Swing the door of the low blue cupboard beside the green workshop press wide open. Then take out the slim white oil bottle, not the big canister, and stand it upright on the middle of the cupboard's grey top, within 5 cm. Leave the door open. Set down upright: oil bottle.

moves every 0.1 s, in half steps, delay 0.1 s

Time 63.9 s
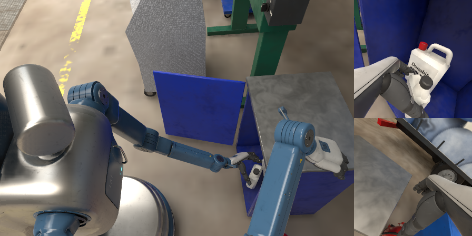C556 R597723345500600500600500501136t521485675i530648677m506649678r482650673l460647646e519708253 L588889412564567462449500414136t522516675i530354678m506351678r482350673l460353646e438794418

hold
L502494501500498500500
L500496500
hold
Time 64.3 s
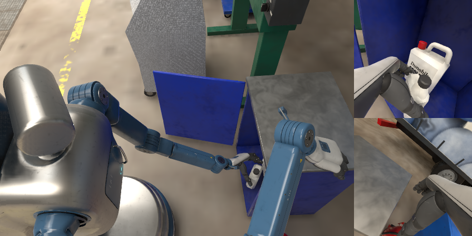C556 R597723345500600500600500501136t521485675i530648677m506649678r482650673l460647646e519708253 L589890411564567463450500413136t522516675i530354678m506351678r482350673l460353646e439794417

Lt500496501i500499500
Lt500491501i500503500m500504500r500504500l501503502
Lt499491501i500504500m500505500r500505500
Lt499493500i500505500m500505500r500505500
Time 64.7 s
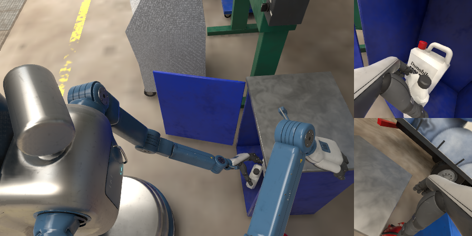C556 R597723345500600500600500501136t521485675i530648677m506649678r482650673l460647646e519708253 L589890411564567463450500413136t522511676i530355678m506352678r482351673l460354647e439794417

Lt500494500i500505500m500505500r500505500l500501501
Lt500494500i500505500m500505500r500505500
Lt500499500i500505500m500505500r500505500l500503501
Li500505500m500505500r500505500l500504502
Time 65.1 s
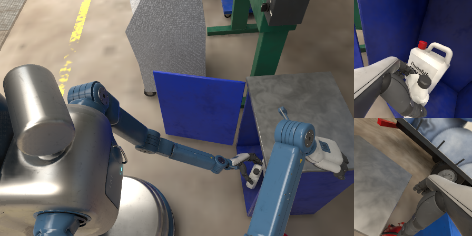C556 R597723345500600500600500501136t521485675i530648677m506649678r482650673l460647646e519708253 L589890411565567463450500413120t522502676i529363678m506359678r482359673l461358648e439794416

Li500505500m500505500r500505500l500504502
Li500505500m500505500r500505500l499504502
Li500505500m500505500r500505500l500504502
Li500505500m500505500r500505500l500504502
